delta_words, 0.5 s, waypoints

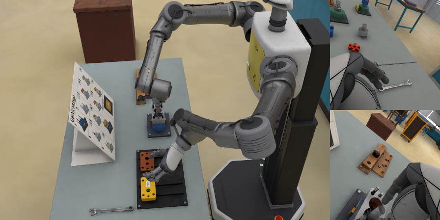R -70 1145 1314, 0 100 6, -8 -6 99, 15, tips 15 29 134, 16 73 136, 7 47 80, -11 43 71. L -97 1122 950, -78 59 23, 13 -21 97, 67, tips 12 -9 134, 26 -93 136, 6 -92 135, -11 -44 71. Base. Camera 1279, -2 66 75, 100 3 0

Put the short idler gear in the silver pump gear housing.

R left 43 up 8 away 133 tipnear 1 ccw 33 close 2t500501500i500499500m500500500r500501500 L right 0 open 1t500500500i500501499m500500500r500500500 B500500500
